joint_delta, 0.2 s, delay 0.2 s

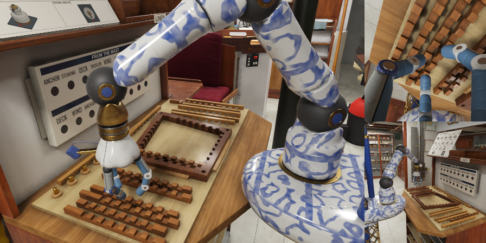R joints -38 33 0 90 0 57 128, 455 310 93, -1 0 -100, -1 -100 0, 35, tips 0 -8 146, 30 17 147, -29 17 147. Torso joints 549. Base. Camera 143 676 487, 37 -83 -43, -92 -39 -2

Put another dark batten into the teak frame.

R490545499489499462507500t500500500i500500500m500500500 B500500500
